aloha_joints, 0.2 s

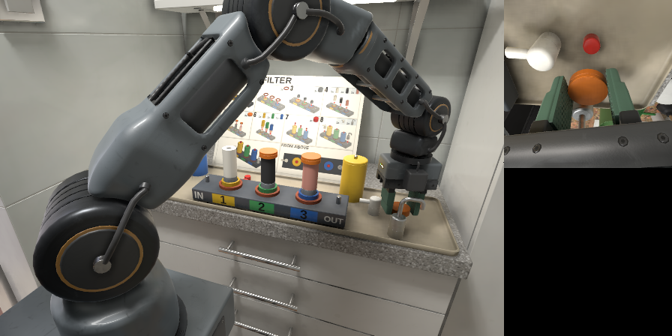R joints 42 39 84 0 57 -58, 449 -356 51, 0 0 -100, 26 -97 0, 40. Torso joints 404. Camera -133 -261 364, 85 33 -40, 36 -93 -2
[0.741, 0.676, 1.462, -0.002, 1.003, -1.004, 0.42, 0.404]

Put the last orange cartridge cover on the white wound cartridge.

[0.735, 0.599, 1.426, -0.002, 1.118, -0.998, 0.35, 0.404]
